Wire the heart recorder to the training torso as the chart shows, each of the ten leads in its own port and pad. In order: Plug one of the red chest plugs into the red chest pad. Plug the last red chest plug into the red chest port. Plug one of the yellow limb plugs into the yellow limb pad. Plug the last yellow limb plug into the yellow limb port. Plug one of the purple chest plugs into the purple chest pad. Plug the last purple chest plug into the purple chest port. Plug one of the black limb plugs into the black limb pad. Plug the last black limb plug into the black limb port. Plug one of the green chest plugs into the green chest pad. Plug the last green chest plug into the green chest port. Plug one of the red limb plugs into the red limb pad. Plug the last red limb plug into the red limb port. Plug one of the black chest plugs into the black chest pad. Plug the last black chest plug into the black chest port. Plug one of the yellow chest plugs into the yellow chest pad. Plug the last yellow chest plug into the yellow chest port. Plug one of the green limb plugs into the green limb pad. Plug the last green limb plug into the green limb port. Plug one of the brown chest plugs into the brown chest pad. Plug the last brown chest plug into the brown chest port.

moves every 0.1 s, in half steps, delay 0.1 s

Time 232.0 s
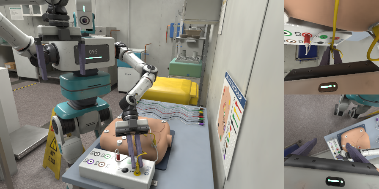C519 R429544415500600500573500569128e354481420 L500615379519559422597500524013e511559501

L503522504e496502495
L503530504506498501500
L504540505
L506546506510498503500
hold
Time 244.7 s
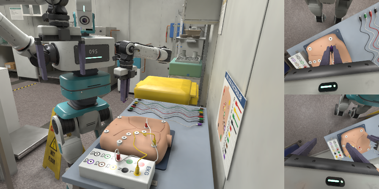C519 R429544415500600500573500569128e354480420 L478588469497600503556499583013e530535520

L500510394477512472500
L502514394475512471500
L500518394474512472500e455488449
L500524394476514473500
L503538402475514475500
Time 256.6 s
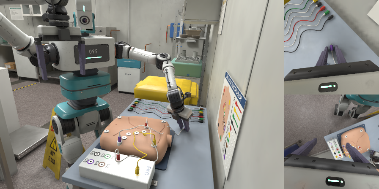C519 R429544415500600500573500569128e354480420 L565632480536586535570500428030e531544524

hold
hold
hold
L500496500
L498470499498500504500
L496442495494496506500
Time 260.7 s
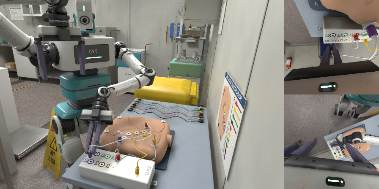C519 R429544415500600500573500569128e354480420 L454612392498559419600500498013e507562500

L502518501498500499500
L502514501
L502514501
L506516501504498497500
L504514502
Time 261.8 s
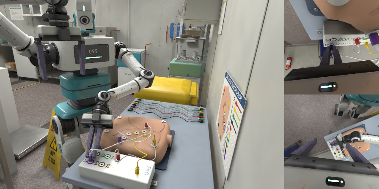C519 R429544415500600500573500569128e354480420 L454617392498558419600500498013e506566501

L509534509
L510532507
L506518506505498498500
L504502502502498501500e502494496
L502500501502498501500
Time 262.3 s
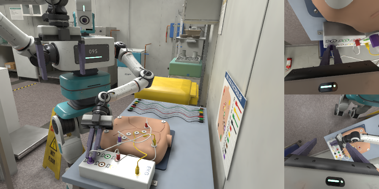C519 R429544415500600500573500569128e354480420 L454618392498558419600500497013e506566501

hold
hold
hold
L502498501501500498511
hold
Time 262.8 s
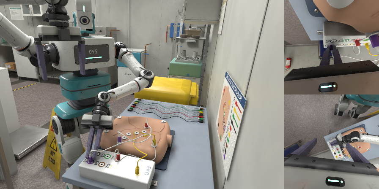C519 R429544415500600500573500569128e354480420 L454618392498559419600500498013e506566501

hold
hold
L501496503
L499478518500502500500
L501454537503504499500
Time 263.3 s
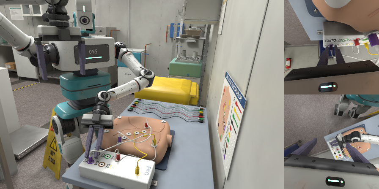C519 R429544415500600500573500569128e354480420 L455617393499559419600500498024e506565501

L503434545512510499500
L505422546521518500500e548412508
L522432548526524498500e551400516
L542448552528526495500e548408528
L557466555528526495500e546426541
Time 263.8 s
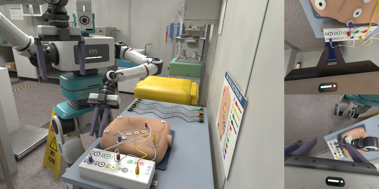C519 R429544415500600500573500569128e354480420 L458599405489571430599499483024e518548505

L564478559528526495500e540440544
L570486560527526492500
L571490558527526492500
L571492558525526491500
L573492559525526488500
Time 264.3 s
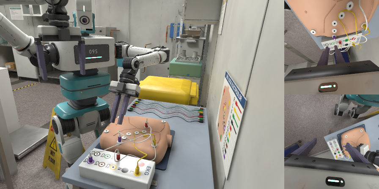C519 R429544415500600500573500569128e354480420 L476594422480587454591500460024e528534516

L573496559525526486500
L572496557524526485500
L572498557525526484500e503474511
L573498558523526483500
L572496557521526482500
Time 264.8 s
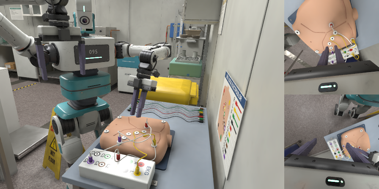C519 R429544415500600500573500569128e354481420 L496593438484597480578500438024e531529522

L572498557520526479500
L573500558520526479500
L573500558519524478500e505480516
L573502558517524477500e507480522
L572502557517526477500e507486524
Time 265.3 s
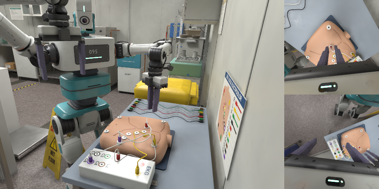C519 R429544415500600500573500569128e354480420 L516592454501600500561500421024e533524527

L572502557515526476500e508490527
L571502558515526476500e508486532
L571502558513526475500
L572504557511524474500
L573508558510524473500
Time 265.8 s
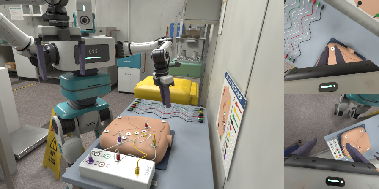C519 R429544415500600500573500569128e354480420 L536593470524596510539500408024e535521536

L572510557509526475500
L570512556507526474500
L572514557505524473500e506502560
L572516557505524473500e504504568
L570520556503526472500e502514569
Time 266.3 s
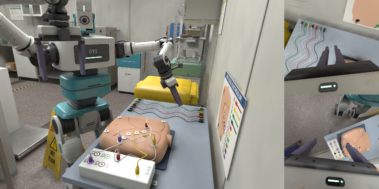C519 R429544415500600500573500569128e354480420 L556596486550586507516500401024e538521551

L568526555503526472500e500520577
L566532554501526473500e494526579
L564540550499524472500e491532572
L560548546497524471500e488540573
Re501496498 L550560538496524473500e485552567
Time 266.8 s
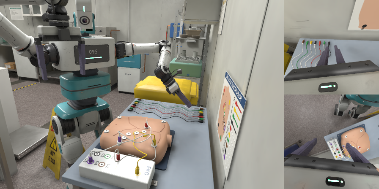C519 R429544415500600500573500569128e354481420 L575606501571570494491500400024e537527572

L540566531497524476500e483554552
L526562519496518482500
L511550508497510489500
L504528502498504495500
hold
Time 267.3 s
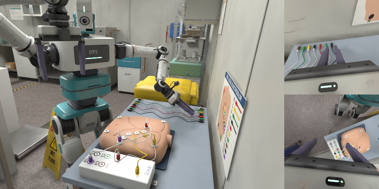C519 R429544415500600500573500569128e354481420 L582621507579558480475500403024e534539582

hold
hold
L529504493500500500505
L558512486
L561520483
L552522487
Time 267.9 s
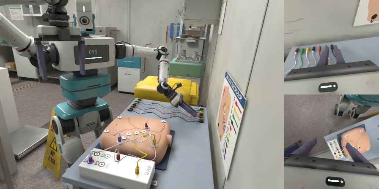C519 R429544415500600500573500569128e354481420 L589623506579557480475500403024e535540580

L529526493500502500500
L510530498
L500530500
L500522500
hold
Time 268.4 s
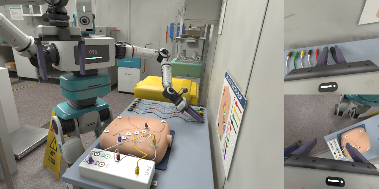C519 R429544415500600500573500569128e354481420 L596630504579557479474500403029e536543575

L500502500
hold
hold
L500502500500500500471
hold
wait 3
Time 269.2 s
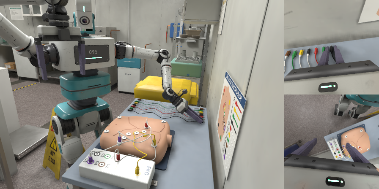C519 R429544415500600500573500569128e354481420 L596632504580557479474500403014e536544574

hold
L500488500501500503500
L498460499502498505500
L493430496503496511500
L483414498505496521500
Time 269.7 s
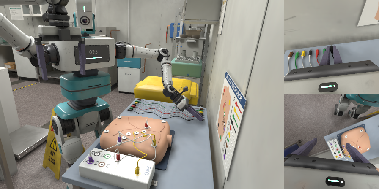C519 R429544415500600500573500569128e354481420 L595626504578559480475500403013e536541576

Re500498500 L472410494506496526500e493448526
L458412489507496529500
L442418485508496532500
L427428484508494532500
L417438481508494532500
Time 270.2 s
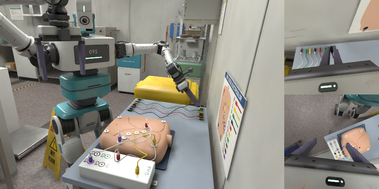C519 R429544415500600500573500569128e354481420 L584602501560579486479500402013e534529582

L409450479507494533500
L401460477507494533500
L397468476507496533500e506470463
L392478476507494533500e507472458
L391484475506494535500e506478455
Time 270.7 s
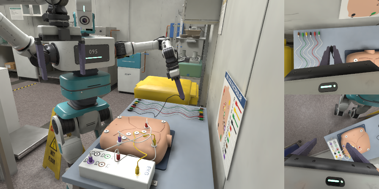C519 R429544415500600500573500569128e354480420 L560591495537593493482500402013e535522575

L391492475506494535500e505484457
L390496473506494535500
L390500473505494537500
L389502474503494536500
L389504474503494536500
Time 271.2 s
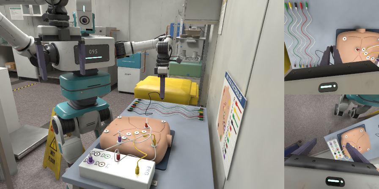C519 R429544415500600500573500569128e354480420 L527588488502600500488500401013e537518563

L389506474503494536500e502502462
L389510474503494536500
L391514475502494535500
L391520475502494535500
L393526475502494535500e501528464
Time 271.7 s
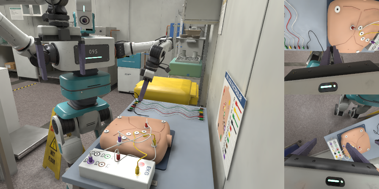C519 R429544415500600500573500569128e354480420 L496591481469595502493500400013e538521552

L403536478501494532500
L416548480499494531500
L437554487500496525500
L465552493500498516500
L484538496500498509500
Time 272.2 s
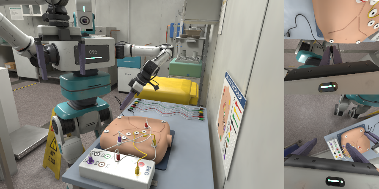C519 R429544415500600500573500569128e354481420 L473603475445583502498501400013e538532543

L496518498
hold
hold
hold
L500508500
L500516500
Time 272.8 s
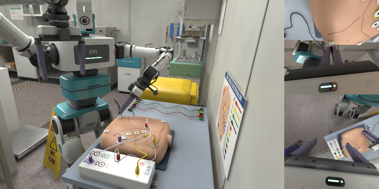C519 R429544415500600500573500569128e354481420 L472606475443582501498500400013e538536543

L500516500
L500512500
L502512501
L502512501499502497500e499498497
L504514502e498498495
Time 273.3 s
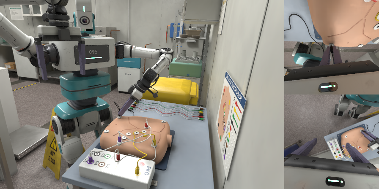C519 R429544415500600500573500569128e354481420 L472610475442582501498500400013e538538543

L505518503502500496500e498502495
L507522504e498506495
L509526505501500494500
L509524505
L507516504
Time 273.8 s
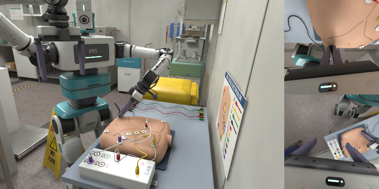C519 R428544415500600500573500569128e354480419 L472612475443582501498500400013e537538542

L504508502502500496500
L500498500500500500500
L500496500
hold
hold
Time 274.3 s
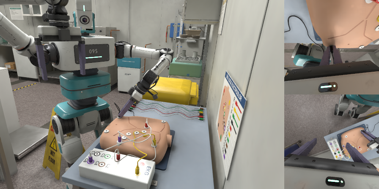C519 R429544415500600500573500569128e354480420 L472612475443582501498500400013e537538542

hold
L500496500502500501511
hold
hold
hold
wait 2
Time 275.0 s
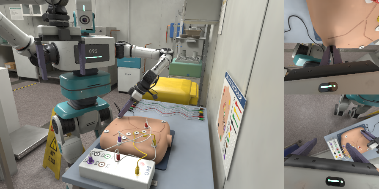C519 R429544415500600500573500569128e354480420 L472612475443582501498500400013e537538542

hold
hold
L502498501
L513476500500498500500
L523456499500494496500
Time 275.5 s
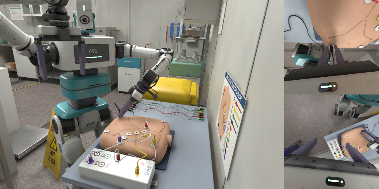C519 R429544415500600500573500569128e354480420 L472611475443582501498500400024e537538542

L521460500499482488500
L513472500501472482500e504458527
L509482500501470480500e501456519
L507484499504470480500
L507486499506468480500
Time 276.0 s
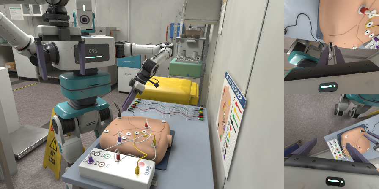C519 R429544415500600500573500569128e354480419 L477602475454588492517499401024e538528548

L507484499506468480500
L509482500508468481500
L509480500510468481500
L508482506510468481500
L509484514511468483500e485456481
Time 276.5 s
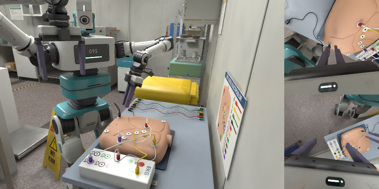C519 R429544415500600500573500569128e354480420 L479597475475596487546500411024e537518545

L510486519513468484500
L508490523513468484500
L506494526513468484500
L507494529515468485500
L508494532517468486500
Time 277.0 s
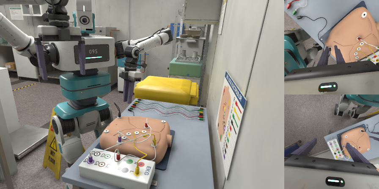C519 R429544415500600500573500569128e354480420 L482594480494600493571500429024e533508540

L508496532517468489500
L507498533517468489500
L509498534517468489500
L508498536519470490500e486482483
L508498536520470493500e487482486
